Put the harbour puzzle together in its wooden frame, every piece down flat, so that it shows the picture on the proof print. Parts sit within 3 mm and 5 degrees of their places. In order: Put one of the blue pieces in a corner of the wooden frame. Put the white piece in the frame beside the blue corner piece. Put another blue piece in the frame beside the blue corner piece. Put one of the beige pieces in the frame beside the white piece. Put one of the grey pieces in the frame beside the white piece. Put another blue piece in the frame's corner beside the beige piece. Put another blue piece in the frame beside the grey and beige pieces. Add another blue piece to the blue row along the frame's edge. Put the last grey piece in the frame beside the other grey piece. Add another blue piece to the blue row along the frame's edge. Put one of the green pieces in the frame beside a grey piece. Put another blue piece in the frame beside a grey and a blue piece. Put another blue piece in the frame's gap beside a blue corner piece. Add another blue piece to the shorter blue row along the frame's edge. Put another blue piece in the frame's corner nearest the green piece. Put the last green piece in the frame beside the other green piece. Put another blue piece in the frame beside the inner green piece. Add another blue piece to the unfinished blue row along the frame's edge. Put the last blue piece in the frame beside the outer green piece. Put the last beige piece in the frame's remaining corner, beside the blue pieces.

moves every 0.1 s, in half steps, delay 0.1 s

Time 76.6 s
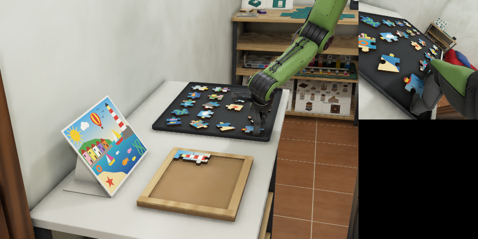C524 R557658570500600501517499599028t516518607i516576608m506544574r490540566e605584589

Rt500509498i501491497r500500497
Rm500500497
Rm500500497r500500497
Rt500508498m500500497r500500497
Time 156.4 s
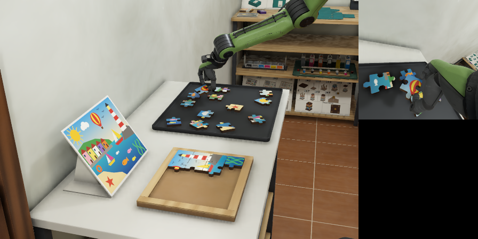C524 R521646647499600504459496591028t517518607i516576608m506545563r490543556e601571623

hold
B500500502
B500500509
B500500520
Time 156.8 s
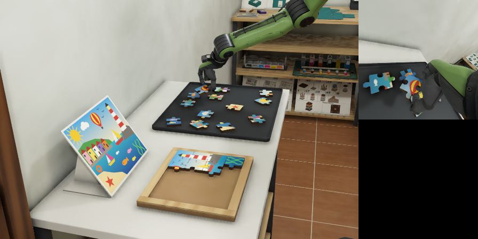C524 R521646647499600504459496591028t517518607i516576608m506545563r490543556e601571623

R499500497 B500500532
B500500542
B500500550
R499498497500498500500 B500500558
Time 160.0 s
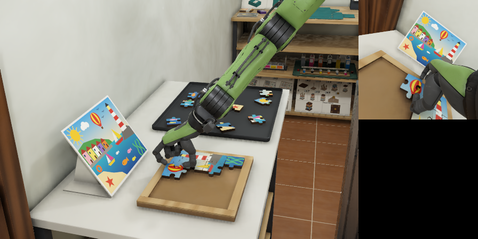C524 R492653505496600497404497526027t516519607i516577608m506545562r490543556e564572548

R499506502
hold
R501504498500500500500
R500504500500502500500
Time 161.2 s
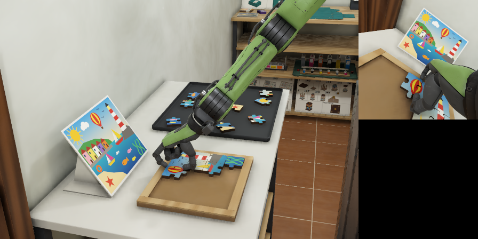C524 R491654506497600497404498527027t516518607i516577608m506545562r490543556e564572547

Rt499499500
Rt499499500m500500501r500500501
Rt500498501i500500498m500499505r500498505
Rm500498507r500497506
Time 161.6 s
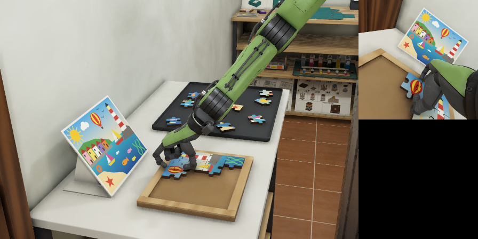C524 R491654506497600497404498527029t516517607i516578610m506545563r490543556e564572547

R500494500t500498500m500498508r500498507
R500482500501500503500m500500506r500499505
R500476506502494505500i500501500m500501505r500500504
R498478516501480509500
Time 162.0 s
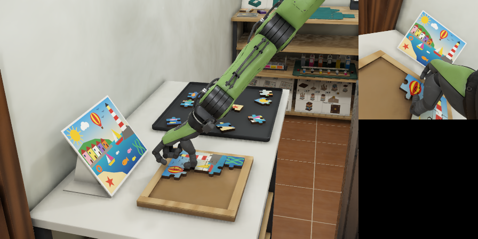C524 R491652506496600497404497526030t516515607i516578608m506543572r490540564e564572548

R502484527501468509500
R513492538503458510500r500500501
R524498547504450506500
R535500553503448503500
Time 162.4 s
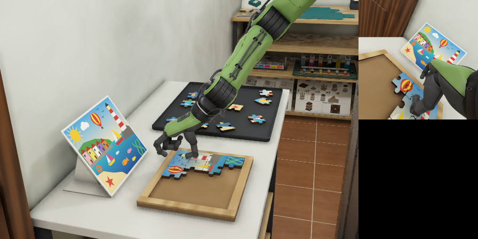C524 R493649514489599497401489495031t516515607i516578608m506544574r490540566e563566567

R542500556503446499500
R550502557506446496500
R558502560507446492500
R562502564506446490500
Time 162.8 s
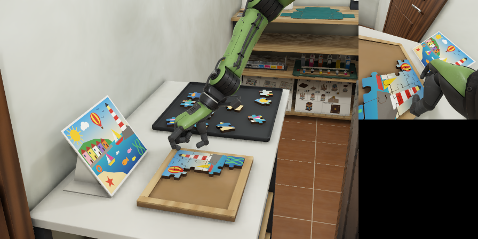C524 R504649527493600498411493455031t516515607i516578608m506544574r490540566e561553583

R562502564507450488500
R561502562508456486500
R555502555505466487500
R546502547505476489500
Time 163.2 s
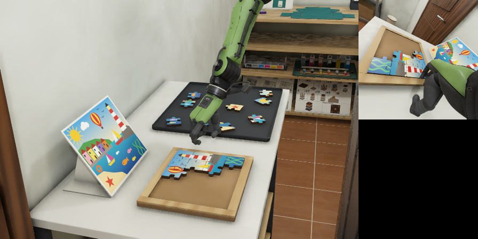C524 R516650538501600502429502430031t516515607i516578608m506544574r490540566e559544590

R530500532503484493500
R514498514
hold
hold
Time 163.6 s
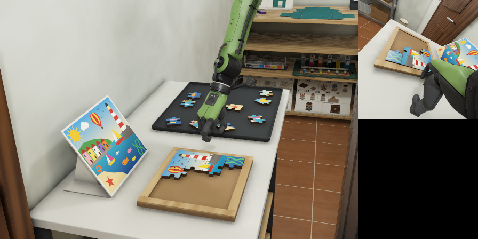C524 R521650544505600504436506423031t516515607i516578608m506544574r490540566e559540593

R500500500
hold
B500500498
B500500491
B500500481
B500500471
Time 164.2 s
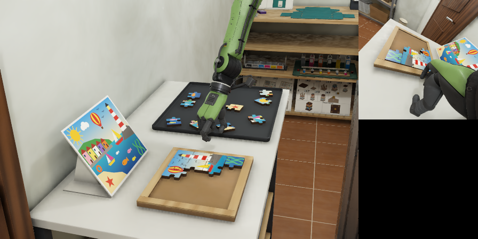C524 R521650546505600504435506424031t516515607i516578608m506544574r490540566e560540595

B500500461
R501500503 B500500453
B500500445
R499500502 B500500438
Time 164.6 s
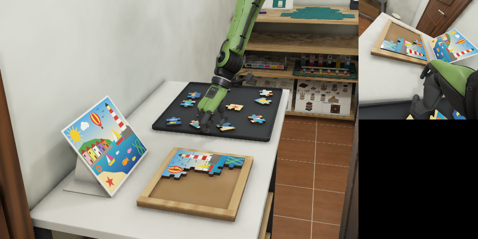C524 R523650564506600503426506433031t516515607i516578608m506544574r490540566e568540609

B500500432
B500500428
R502500501 B500500424
B500500421
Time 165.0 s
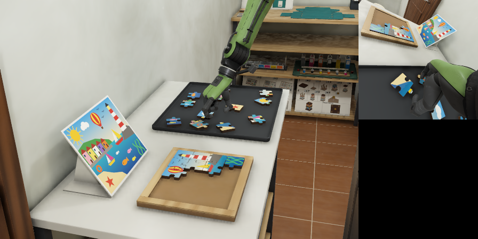C524 R530650594506600501413506450031t516515607i516578608m506544574r490540566e585540628

R502500501500502500500 B500500421
B500500421
R501498498500500500500 B500500423
B500500425
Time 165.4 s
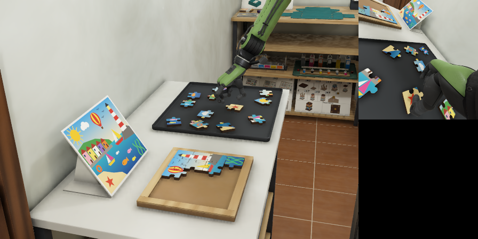C524 R546650624507600500404506474031t516515607i516578608m506544574r490540566e607540644

B500500429
B500500435
B500500441
B500500448
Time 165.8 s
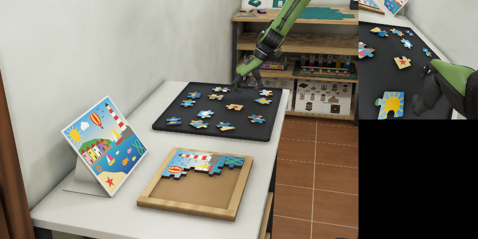C524 R563650645507600498401506492031t516515607i516578608m506544574r490540566e624540652

B500500457
B500500466
R499500497 B500500475
B500500485
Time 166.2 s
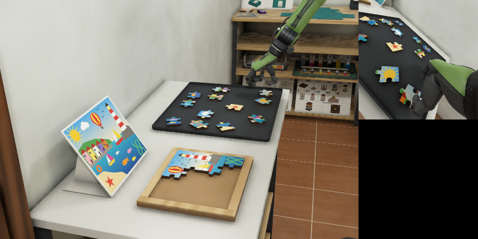C524 R579650658506600498400506506031t516515607i516578608m506544574r490540566e641540657

R497498497
hold
hold
hold
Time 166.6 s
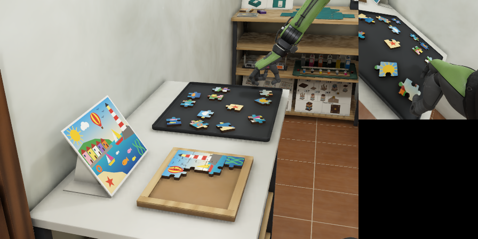C524 R580650659506600498401506508031t516515607i516578608m506544574r490540566e642540657

hold
R506516502501500503500t499498502i499502502
R509532504502500505500
R507532503501500507500
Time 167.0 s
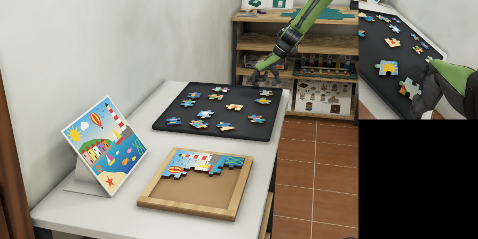C524 R581653660504600498400504508033t515514609i515580610m506544574r490540566e644544654

R502526501502500505500
R500518500503500503500
R498510499
hold
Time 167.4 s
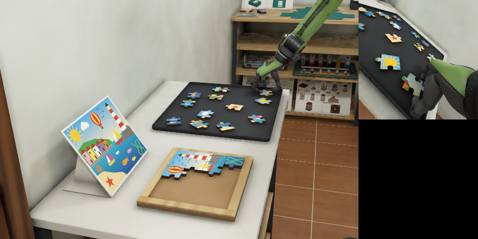C524 R581657660501600500400501508034t515513609i515581610m506544574r490540566e646550651

R500502500
hold
hold
Rt501504497i501495497
Rt501505497
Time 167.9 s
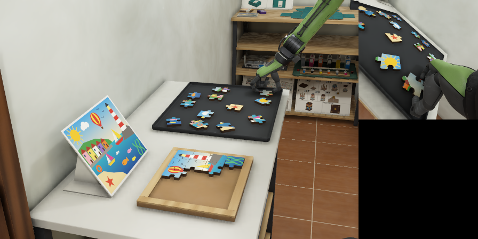C524 R582658660501600500400501508034t515513609i515581610m506544574r490540566e646550651

Rt501505498i501495498
Rt501505499i501495500
Rt500502500i500498500
Rt500505499i500495499m500500498r500500498
Rt500508498i501492497m500500497r500500497
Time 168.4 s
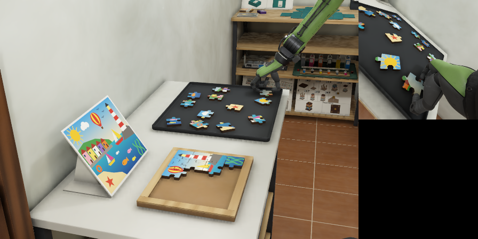C524 R581658660501600500400501508028t516517607i516576608m506544574r490540566e646550651

Rt500509498m500500497
Rm500500497r500500497
Rm500500497r500500497
Rm500500497
Rm500500497r500500497
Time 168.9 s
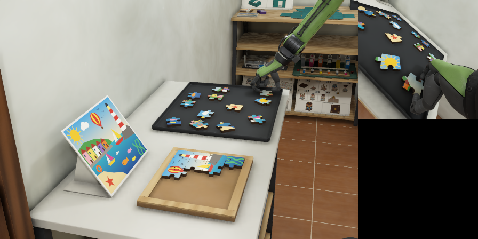C524 R581658660501600500400501508027t516518607i516576608m506544569r490540561e646550651

hold
Rm500500497r500501497
R500494500
R498486499499500497500m500500497r500501498
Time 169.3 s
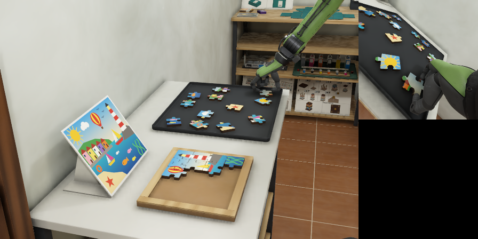C524 R581658660501600500400501508028t516518607i516576608m506544566r490541558e646549651

R498478499500500496500
R494472500498502495500
R470470499498508499500m500501499r500501499
R444472494498518504500
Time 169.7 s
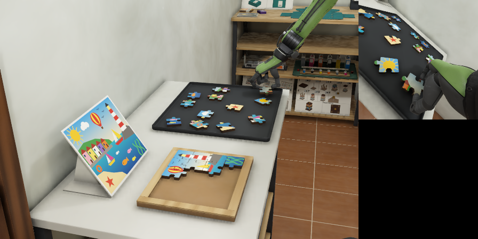C524 R581653660504600499400504509027t516518607i516576608m506544564r490541557e644545654

R425474493501532507500
R416476494503542510500
R422484496504550510500
R432494498504556510500
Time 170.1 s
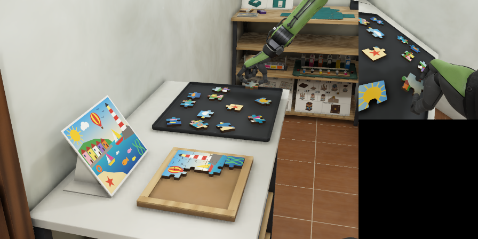C524 R563647659498600500406498535028t516518607i516576608m506545563r490542556e638547653

R439498497505558509500
R439500495504558506500
R442500494503558503500
R447498491500558500500
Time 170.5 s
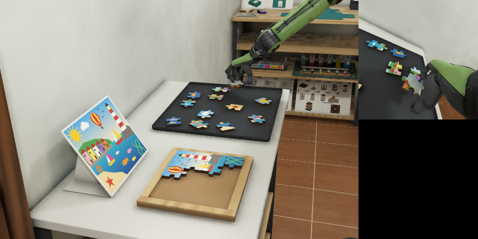C524 R550647658493600504431492572028t516518607i516576608m506545563r490542556e631562643

R458496492499554497500
R467496491498548495500
R476496490498538495500
R482496491498528495500
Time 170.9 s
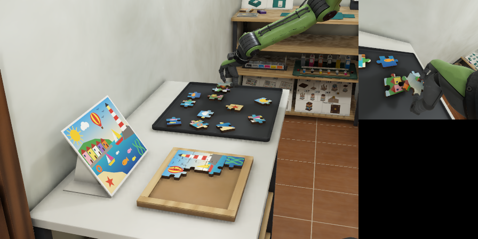C524 R542647656497600505460494592028t516518607i516576608m506545563r490542556e622569635

R491496496499514497500
hold
hold
R502498501500500500500
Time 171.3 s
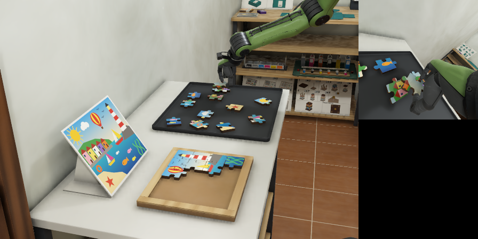C524 R540646655499600504473496596028t516518607i516576608m506545563r490542556e617571631

hold
hold
B500500505
B500500513
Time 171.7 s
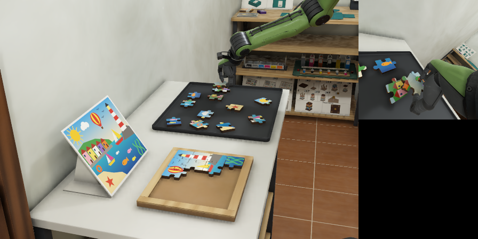C524 R539646654499600504472496596028t516518607i516576608m506545563r490542556e616571631

B500500524
R499500497 B500500534
B500500543
B500500551
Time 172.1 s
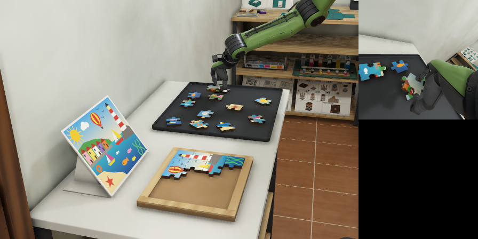C524 R529646642499600504463496593028t516518607i516576608m506545563r490542556e608571626

R499498497 B500500558
B500500564
B500500569
B500500574
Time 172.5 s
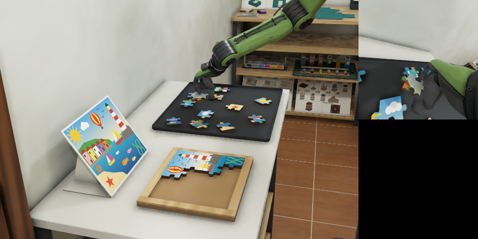C524 R515646618498600504448496585028t516518607i516576608m506545563r490542556e597571617

R501500498 B500500577
B500500579
B500500580
B500500579
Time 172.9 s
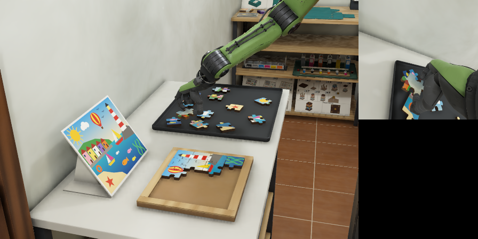C524 R501646581498600503430496571028t516518607i516576608m506545563r490542556e582571600

B500500578
B500500574
B500500570
B500500565
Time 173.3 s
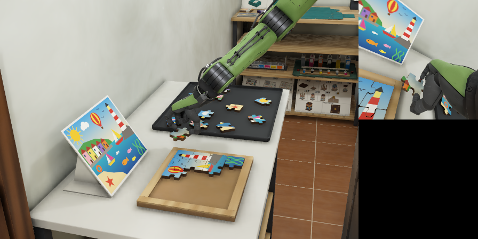C524 R497646543497600503415496553028t516518607i516576608m506545563r490542556e571571579

B500500558
B500500550
R499500502 B500500542
B500500534
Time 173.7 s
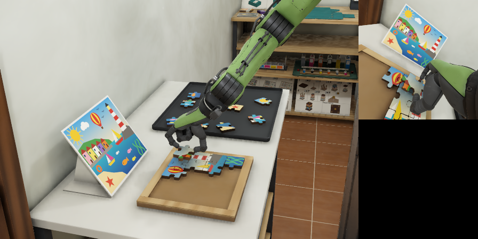C524 R500646514496600502407496537028t516518607i516576608m506545563r490542556e566571562

B500500525
R501500503 B500500515
hold
hold
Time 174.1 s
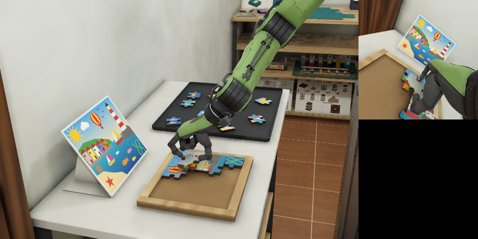C524 R502646504496600502405496531028t516518607i516576608m506545563r490542556e565571554

R501502498 B500500500
R504514491494496498500
R508526481491492496500
R505524487
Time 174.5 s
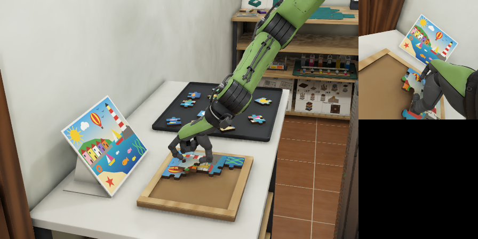C524 R503649502497600498404498528028t516518607i516576608m506545563r490542556e566572553

R502516496496498498500
R501512498498500499500
R500508500
R501504498500500500500
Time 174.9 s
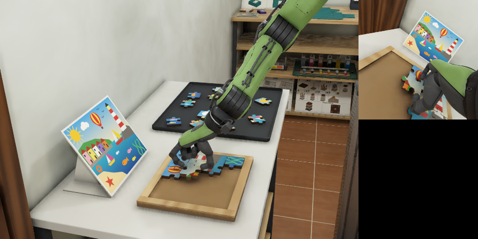C524 R503652502499600497404500528028t516518607i516576608m506545563r490542556e567573552

R500504500500500500500
R500506500
R500506500
R500504500500502500500
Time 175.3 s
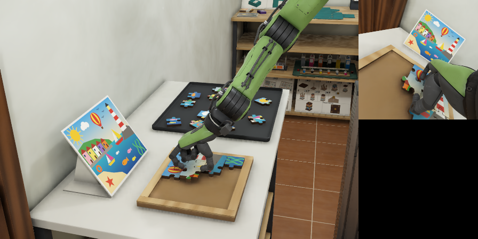C524 R503654501499600497404500528028t516518607i516576608m506545563r490542556e567574551

R500502500500504500500
R500502500
R502502501
R502502501500500500500
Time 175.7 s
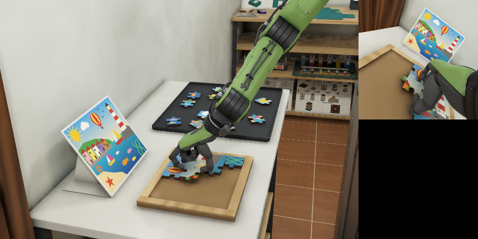C524 R503654501500600496404501529028t516518607i516576608m506545563r490542556e567574550

hold
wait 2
Rt500504499i501496499
Rt501500500i500499500
Rt500498500i500502500
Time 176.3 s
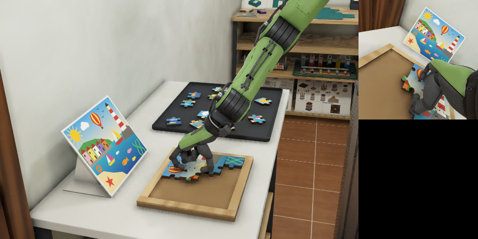C524 R503654502500600496404501529028t516518607i516576608m506545563r490542556e567574550

Rt499497501
Rt499498501m500500501
Rt500499500m500499505r500499505
Rm500500506
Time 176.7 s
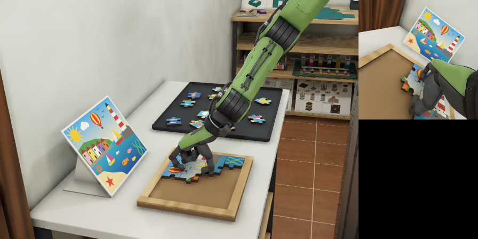C524 R503654502500600496404501529031t516515608i516578608m506545563r490542556e567574550

Rm500500506r500500506
Rm500500506r500499505
Rm500499505r500499505
hold
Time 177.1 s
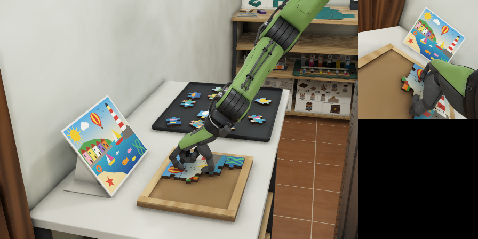C524 R503654502500600496404501529031t516515607i516578608m506544570r490541563e567574550

R500494500m500500502
R500482500501500503500
R494476515500498506500
R485478542498492510500
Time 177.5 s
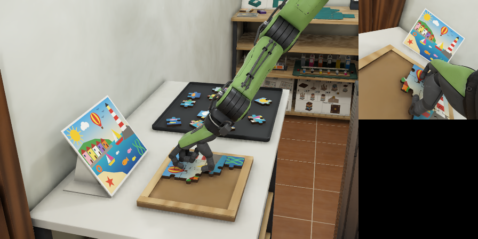C524 R503652502498600497404499529031t516515607i516578608m506544574r490540566e566572553

R483486569497488512500
R486492592497486512500
R493498607497484507500
R501500615499486502500
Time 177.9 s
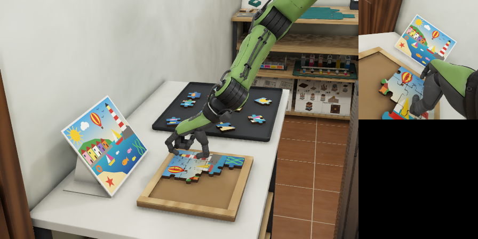C524 R499649515491599495403492522031t516515607i516578608m506544574r490540566e564566567

R509500616503488499500
R513500616506488496500
R517502611507492492500
R519502603506496491500
